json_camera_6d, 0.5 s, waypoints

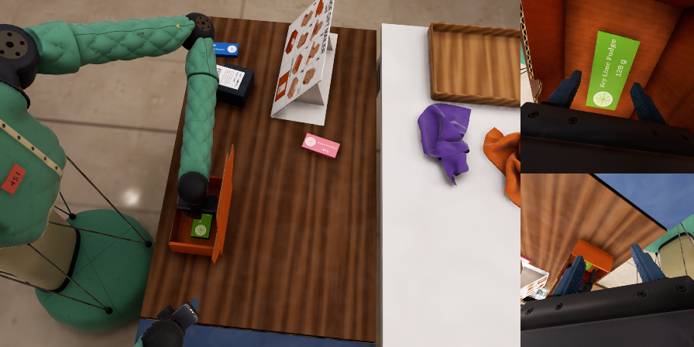R -200 361 1246, 5 0 100, -78 63 4, 70. L -185 128 1517, 0 42 91, 99 11 -5, 76. Base. Camera 1480, 0 -42 -91
{"right": {"position": [-0.200, 0.361, 1.246], "rotation": [0.626, 0.779, -0.027, -0.779, 0.626, 0.037], "gripper": 0.070}, "left": {"position": [-0.185, 0.128, 1.517], "rotation": [0.122, -0.902, 0.413, 0.992, 0.112, -0.050], "gripper": 0.076}, "base": [0.000, 0.000, 0.000]}

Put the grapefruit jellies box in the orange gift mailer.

{"right": {"position": [-0.201, 0.361, 1.246], "rotation": [0.626, 0.779, -0.028, -0.778, 0.627, 0.037], "gripper": 0.070}, "left": {"position": [-0.188, 0.047, 1.449], "rotation": [0.082, -0.900, 0.428, 0.997, 0.075, -0.034], "gripper": 0.076}, "base": [0.000, 0.000, 0.001]}
